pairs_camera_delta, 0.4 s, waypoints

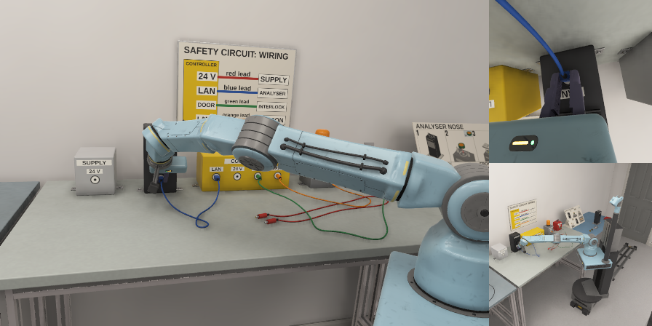R -259 46 1156, -21 59 78, -96 1 -26, 14. Base. Camera 1230, 6 -97 -25

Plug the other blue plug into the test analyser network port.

position x=-1 y=+0 z=-2 rotation rx=+0.1 ry=+0.0 rz=+0.0 grip=+12 | base forward=+0 left=+0 turn_left=+0.0
